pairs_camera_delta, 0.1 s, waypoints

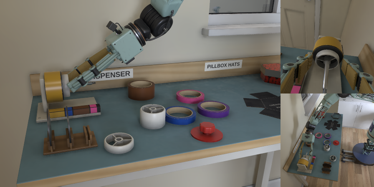R -217 -46 872, -80 60 -4, -29 -33 90, 88. Camera 350, 0 -94 -34

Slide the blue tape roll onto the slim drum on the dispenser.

position x=+60 y=-30 z=-26 rotation rx=+13.7 ry=+5.5 rz=-7.6 grip=+29
